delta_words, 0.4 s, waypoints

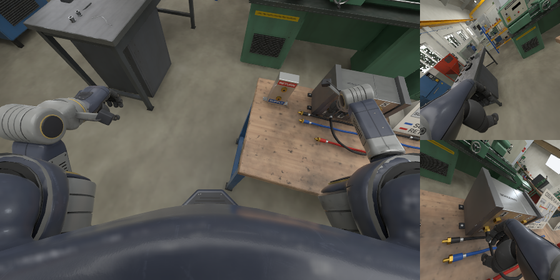R 541 606 404, 0 100 0, 80 0 59, 27, tips 15 26 124, 21 68 125, 4 68 125, -13 68 121, -28 69 109. L -298 424 293, 1 98 20, 0 20 -98, 25, tips 15 -27 124, 21 -67 125, 5 -67 125, -12 -68 121, -27 -70 109. Base. Head 0 66. Camera 1576, 0 91 41, 100 0 0

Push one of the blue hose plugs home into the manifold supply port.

R left 18 down 28 away 4 ccw 29 open 1t500500500i500500500m500500500r500500500l500500500 L right 0 open 1t500500500i500500500m500500500r500500500l500501501 B500500500 E500500
